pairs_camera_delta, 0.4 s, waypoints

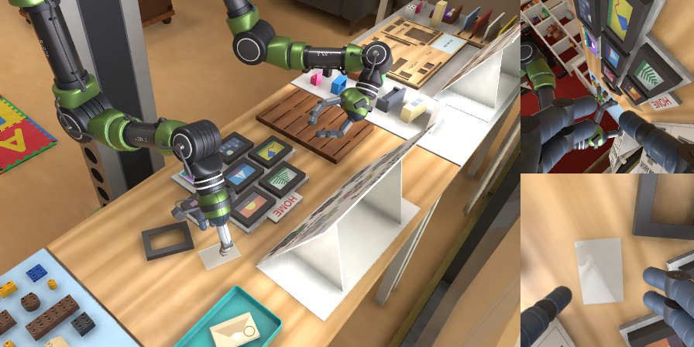R -99 138 954, -4 69 72, -49 -64 59, 62, tips 0 -40 145, 12 39 147, -12 39 147. L 149 -122 1125, -85 52 -4, 50 84 20, 19, tips 0 19 145, 12 -18 147, -12 -17 147. Base. Camera 839, 4 -70 -71

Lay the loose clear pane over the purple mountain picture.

R: position x=+1 y=+37 z=+28 rotation rx=-0.4 ry=+0.6 rz=+0.1 grip=+1 thumb thumb_x=+0 thumb_y=-1 thumb_z=+0 index index_x=+0 index_y=+0 index_z=+0 middle middle_x=+0 middle_y=+0 middle_z=+0 | L: position x=+0 y=+0 z=+0 grip=+1 thumb thumb_x=+0 thumb_y=+0 thumb_z=+0 index index_x=+0 index_y=+0 index_z=+0 middle middle_x=+0 middle_y=+0 middle_z=+0 | base forward=+0 left=+0 turn_left=+0.0
